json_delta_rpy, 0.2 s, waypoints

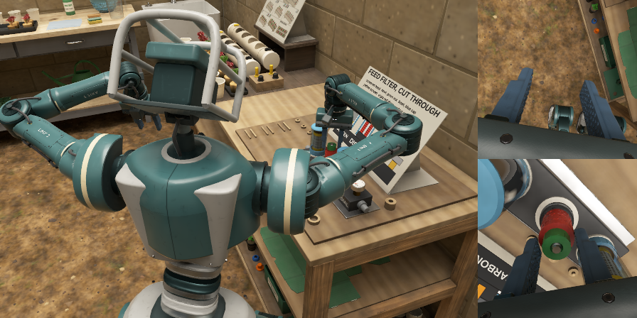R 525 -299 142, 0 0 -100, 5 100 0, 37. L 406 272 235, 34 0 -94, 0 -100 0, 51. Base. Camera -613 -270 834, 81 20 -55, 22 -98 -4

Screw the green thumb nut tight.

{"right": {"position": {"x": 0.0, "y": 0.4, "z": 0.1}, "rotation": {"roll": -0.1, "pitch": -0.1, "yaw": -0.2}, "grip": 0.15}, "left": {"position": {"x": -0.1, "y": 0.1, "z": -0.2}, "rotation": {"roll": 0.1, "pitch": -0.5, "yaw": 0.3}}, "base": {"forward": 0.1, "left": 0.0, "turn_left": 0.0}}
